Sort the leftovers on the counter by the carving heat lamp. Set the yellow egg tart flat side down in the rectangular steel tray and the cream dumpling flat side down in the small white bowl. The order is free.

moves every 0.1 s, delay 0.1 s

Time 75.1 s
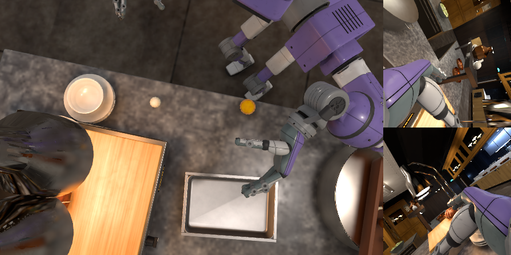C583 R463725368530511405411468468096t515488623i521606624m504606625r487607622e506783458 L527681255402499480482461590096t515512623i521394624m504394625r487393622e628714274

hold
Rm500498500
Ri498500500m500481499r500489501
Ri496500500m500456485r500458494
Ri495500500m502444462r502436467
Rm502458456r503448447
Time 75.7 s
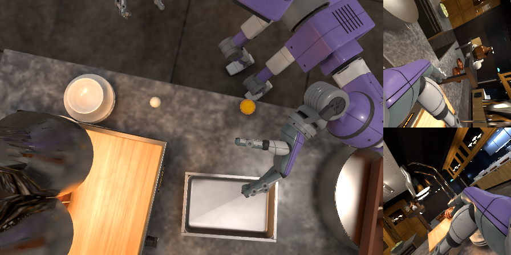C583 R463725368530511405411468468081t515488623i517606624m504562610r488564614e506783458 L527681255402499480482461590096t515512623i521394624m504394625r487393622e628714274

Ri498500500m502482468r502477457
Rr501496478
Rm500499494r500499493
Ri500499500m500500496r500500495
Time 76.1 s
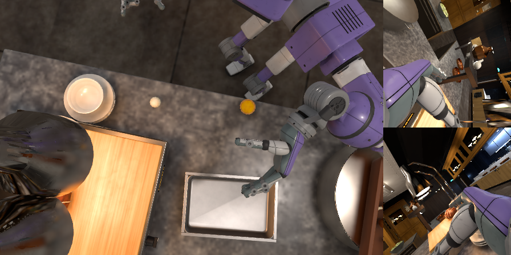C583 R463725368530511405411468468072t515488623i516605624m506544578r490539570e506783458 L527681255402499480482461590096t515512623i521394624m504394625r487393622e628714274

R500507493503500500500t500506501i499494501
R500517483507499499500t500511501i499489501m500500498r500501498
R500526472511499498500t500512501i500485501
R500533465514499499500t500513500i500488500
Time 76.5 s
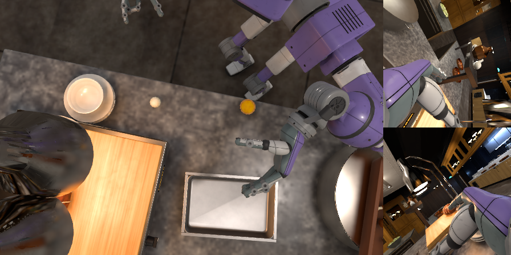C583 R463731361532519407411473464056t515498624i515594625m506544574r490540566e504782456 L527681255402499480482461590096t515512623i521394624m504394625r487393622e628714274

R499536461516499499500t500506500i500494500
R499537461517499499500t500506500i500497500e481500476
R499537460518500499500t500505500i500495500m500500499r500500499e482501470
R500537459518501499500t500503500i500499500m501500500r500500499e482500466
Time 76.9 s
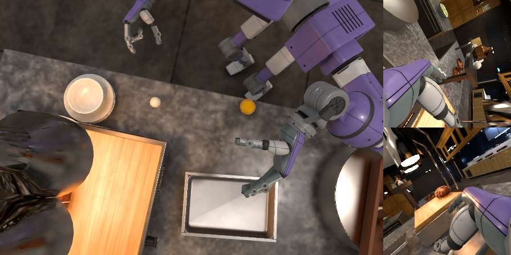C583 R463748344534540415411484457044t515506624i515586625m506544574r490540566e496782447 L527681255402499480482461590096t515512623i521394624m504394625r487393622e628714274

R500536460518501500500r501500500e484499465
R500538460519501501500m500500501r500500501e486499462
R501537462518502501500e490500463
R502537466515502501500e495501466
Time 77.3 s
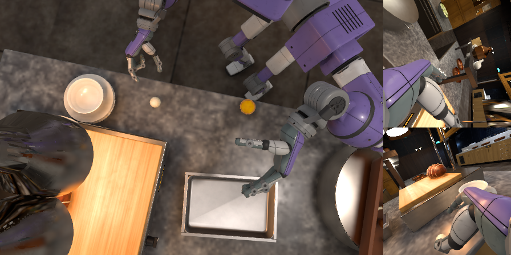C583 R463765328532561428410495456042t515508624i515586625m506544574r490540566e490782432 L527681255402499480482461590096t515512623i521394624m504394625r487393622e628714274

R503533472512502501500e500502473
R504526481508501501500e503502482
R503517490505501501500
hold
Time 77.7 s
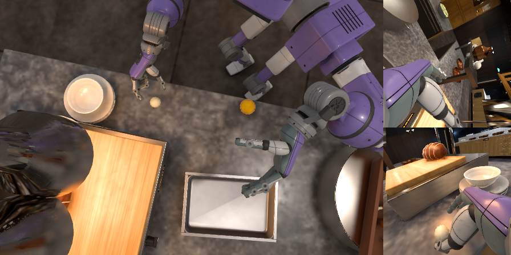C583 R464777319530571436410500457043t515508624i515586625m506544575r490540566e491783423 L527681255402499480482461590096t515512623i521394624m504394625r487393622e628714274

R500501499500500500500
hold
Ri500499500
R501504498t500505500i500494500
R502512495
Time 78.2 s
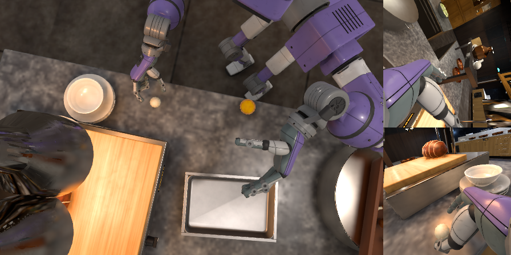C583 R464778319530571436410500457041t515508624i515585625m506544575r490540566e491783423 L527681255402499480482461590096t515512623i521394624m504394625r487393622e628714274

R503517493i500495500
R503516493t500504500i500495500
R502512495
R502510496t500503500i500497500
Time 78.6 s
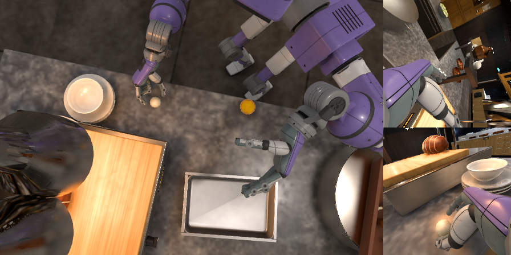C583 R465784316530571436410500457033t515513624i515578625m506544575r490540566e493785422 L527681255402499480482461590096t515512623i521394624m504394625r487393622e628714274

R501508497t500499500i500499500
R501505498t500503500i500496500m500500498r500500498
R500503499t500502500i500499500m500500499r500500499
Rt500504500i500497500
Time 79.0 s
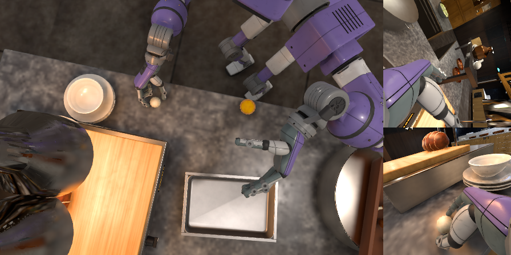C583 R466786315530571436410500457030t515515624i515575625m506544574r490540566e494785422 L527681255402499480482461590096t515512623i521394624m504394625r487393622e628714274

Rt499502500i500502500m500500501r500500501
Rt499502500
Rt499501500i500501500
Rt499505500i500496500
R500500500
Rt499505500
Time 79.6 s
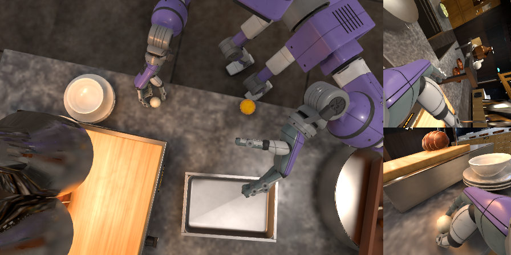C583 R466786315530571436410500457025t516519625i515573625m506544574r490540566e494785422 L527681255402499480482461590096t515512623i521394624m504394625r487393622e628714274

Rt499505500i500496500
Rt499505500i500496500
Rt499505500i500496500
Rt499501500i500499500
Rt499504499i500496499m500500498r500500498
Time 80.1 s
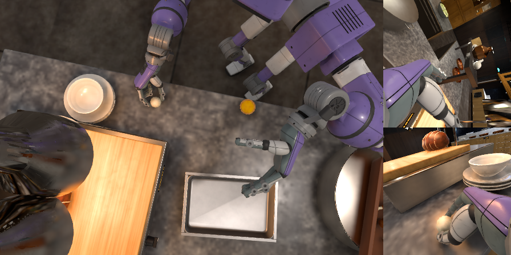C583 R466786315530571436410500457020t516523625i515570626m506544574r490540566e494785422 L527681255402499480482461590096t515512623i521394624m504394625r487393622e628714274

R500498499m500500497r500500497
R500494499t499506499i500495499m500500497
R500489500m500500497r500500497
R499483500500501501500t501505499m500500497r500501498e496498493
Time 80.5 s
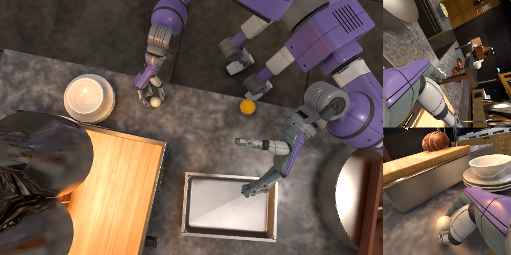C583 R466784315530571436410500457018t515524625i515569625m506544571r490540563e493784421 L527681255402499480482461590096t515512623i521394624m504394625r487393622e628714274

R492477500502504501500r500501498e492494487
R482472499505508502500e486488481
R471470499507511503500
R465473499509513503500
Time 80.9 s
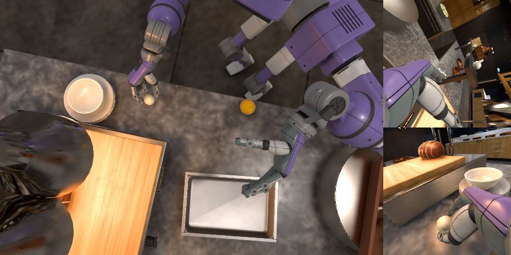C583 R458773315522575438406500467015t516526624i515568625m506544569r490541561e488780414 L527681255402499480482461590096t515512623i521394624m504394625r487393622e628714274

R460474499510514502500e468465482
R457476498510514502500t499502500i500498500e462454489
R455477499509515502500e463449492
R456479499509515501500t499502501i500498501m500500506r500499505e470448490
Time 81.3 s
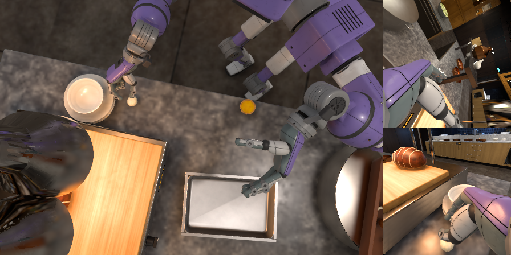C583 R440763315507584446401500487011t515529624i515565625m506544568r490541561e473762408 L527681255402499480482461590096t515512623i521394624m504394625r487393622e628714274

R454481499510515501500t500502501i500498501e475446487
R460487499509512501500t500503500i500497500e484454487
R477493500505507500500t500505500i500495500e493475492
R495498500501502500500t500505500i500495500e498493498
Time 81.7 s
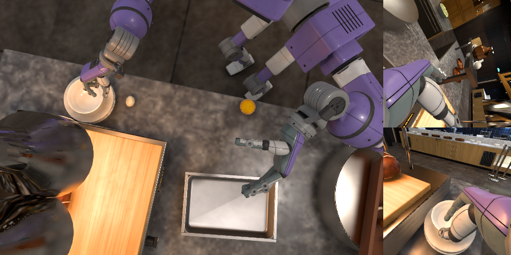C583 R424758315499590456400501505005t515533624i516561626m506543574r490540566e466744403 L527681255402499480482461590096t515512623i521394624m504394625r487393622e628714274

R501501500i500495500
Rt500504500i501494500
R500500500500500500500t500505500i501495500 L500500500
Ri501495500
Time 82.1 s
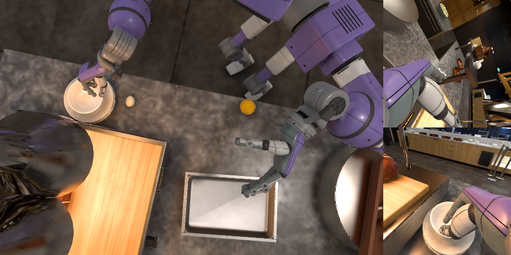C583 R424758315498590456400500505000t515538625i516555626m506544574r490540566e466744403 L527681255402499480482461590096t515512623i521394624m504394625r487393622e628714274

Rt500499500i500498500
R502500499503497500500t500491500i499509500
R504500499506493500500t499486500i498516500
R506500499509489500500t500483500i499520500
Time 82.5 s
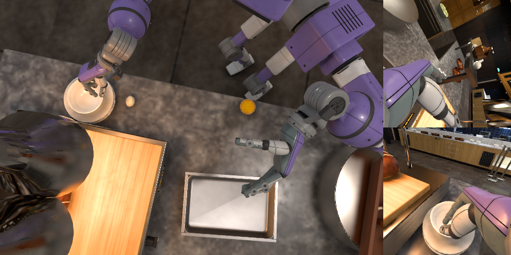C583 R425758315500592460400500500006t515532625i516561626m506544574r490540566e466743403 L527681255402499480482461590096t515512623i521394624m504394625r487393622e628714274

R507501499511486501500t500482500i499519500
R508501498512485502500t500483500i500517500
R509501497512485502500
R510501498512485502500
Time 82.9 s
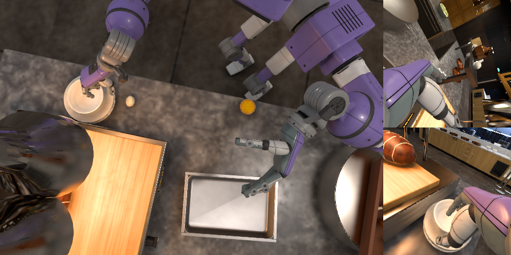C583 R428758315505597477402500479037t515512625i515583626m506544574r490540566e465738401 L527681255402499480482461590096t515512623i521394624m504394625r487393622e628714274

R509501498511486503500
R510502498511485504500
R510502498511485505500
R510503498511485505500
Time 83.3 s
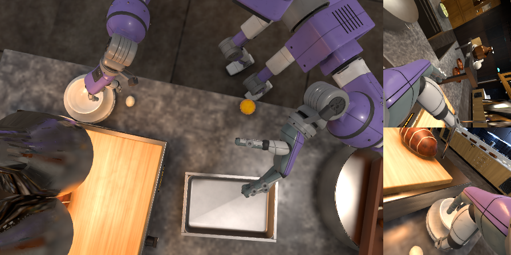C583 R433759314502600496410500456040t515510625i515584626m506544574r490540566e465735399 L527681255402499480482461590096t515512623i521394624m504394625r487393622e628714274

R509503498510486506500
R510503498510485506500
R511504499510485507500
R510505499509485508500
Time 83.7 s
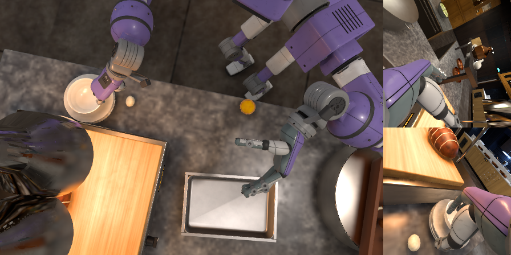C583 R437761314491599511422500437040t515510625i515584626m506544574r490540566e465733398 L527681255402499480482461590096t515512623i521394624m504394625r487393622e628714274

R509505499509486508500e501502498
R510506499509486508500
R511507499508485508500
R510507499507485509500
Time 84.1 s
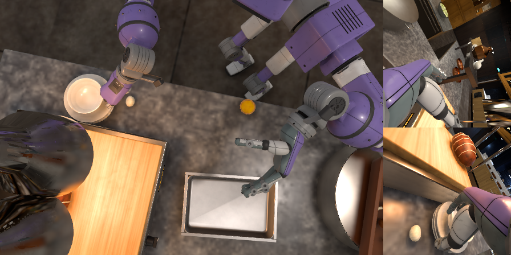C583 R440763314477596519436500423040t515510625i515584626m506544574r490540566e465734398 L527681255402499480482461590096t515512623i521394624m504394625r487393622e628714274

R509508499507486510500e497493505
R509509500507486510500e497492505
R509510501506486510500e497493506
R510511500505485510500e496489508
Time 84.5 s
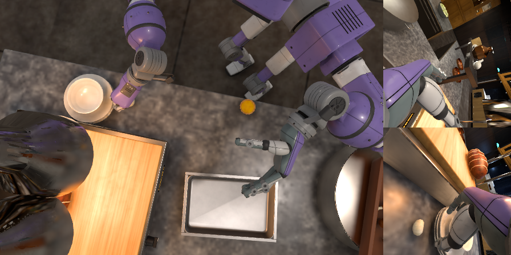C583 R443767314459589521454500411040t515510625i515584626m506544574r490540566e464731400 L527681255402499480482461590096t515512623i521394624m504394625r487393622e628714274

R509512500505485511500e496485507
R509513501504486511500e497488506
R509515501504485511500e497488507
R507515502503486510500e497487507
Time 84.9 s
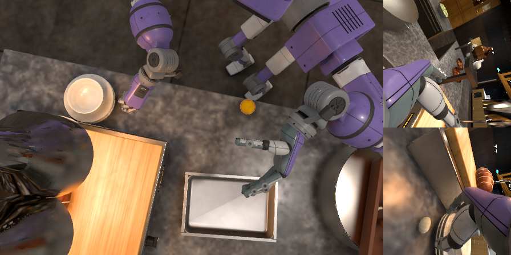C583 R447772314440579516474500403040t515509625i515584626m506544574r490540566e463726403 L527681255402499480482461590096t515512623i521394624m504394625r487393622e628714274

R506513501502487510500e498489505
R505512501501489508500e499495503
R502509501501492506500
R500505501501495504500
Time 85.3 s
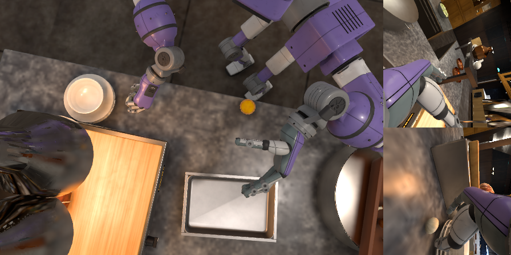C583 R448777314429570507490500400040t515509625i515584626m506544574r490540566e462723405 L527681255402499480482461590096t515512623i521394624m504394625r487393622e628714274

hold
hold
R497508500t500503500
R493516500t500506500i500495500
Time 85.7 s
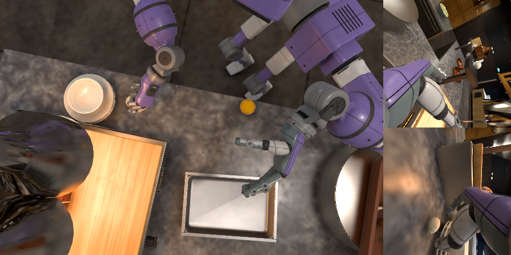C583 R447778314428569506492500400039t515510625i515584626m506544574r490540566e462724405 L527681255402499480482461590096t515512623i521394624m504394625r487393622e628714274

R493516500i500492500
R495513500i500497500
R497509500499500500500t500503500i500496500
R498506500t500503499i500495499m500500499r500500499
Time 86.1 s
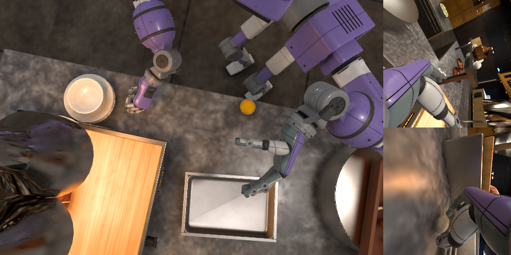C583 R445784314428569506492500400031t515515625i515579626m506544574r490540566e462727405 L527681255402499480482461590096t515512623i521394624m504394625r487393622e628714274

R498503501t500501500i500497500m499500500r500500501
R499501500t500502500i500497500m500500499r501500500
Rt500500501i500501500m500500501r500500501
Rt501500500
Rt500503500i500496500
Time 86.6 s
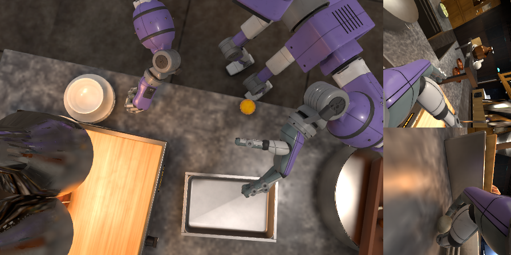C583 R445785314428569506492500400027t515517625i515576625m506543574r490540566e462728405 L527681255402499480482461590096t515512623i521394624m504394625r487393622e628714274

Rt500506500i500495500
Ri500495500
Rt500505500i500494500
Rt500505500i500495500
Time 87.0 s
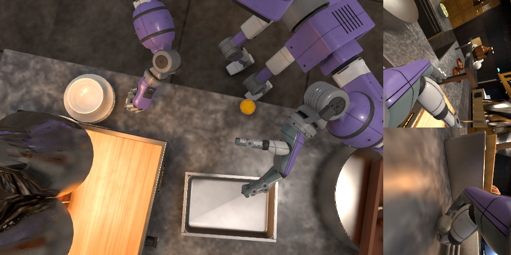C583 R445785314428569506492500400019t515523625i515570626m506543575r490540567e462728405 L527681255402499480482461590096t515512623i521394624m504394625r487393622e628714274

Rt500503500i500497500
Rt500505499i500496499m500500498r500500499
Rm500500497r500500497
Rt500507499i500493499m500500497
Rt501506499m500500497r500500497
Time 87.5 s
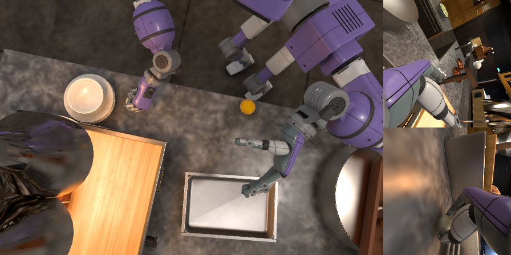C583 R445785314428569506492500400016t515525625i515568625m506544573r490540565e462728405 L527681255402499480482461590096t515512623i521394624m504394625r487393622e628714274

Rm500500497r500500497
Rm500500497
Rr500501498
R500496500
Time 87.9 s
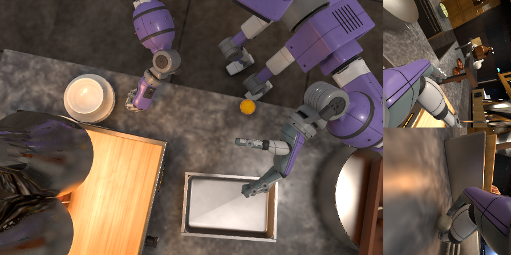C583 R445785314428569506492500400015t515526625i515567626m506544569r490540561e462728405 L527681255402499480482461590096t515512623i521394624m504394625r487393622e628714274

R500493500500501499500
R500493500500502496500
R500495500500503494500
R500495499499506491500
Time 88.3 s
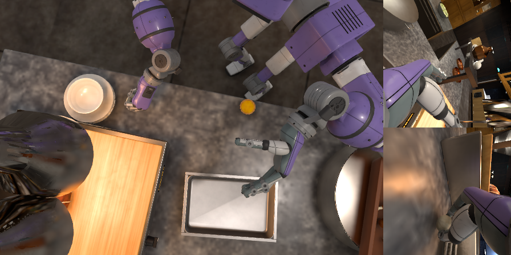C583 R445783314431572507490500400014t515526625i515567626m506544568r490541561e462726405 L527681255402499480482461590096t515512623i521394624m504394625r487393622e628714274

R501495499498508487500
R502496499497509485500t499506499i501495499
R501496499497509485500
R501497500496509485500
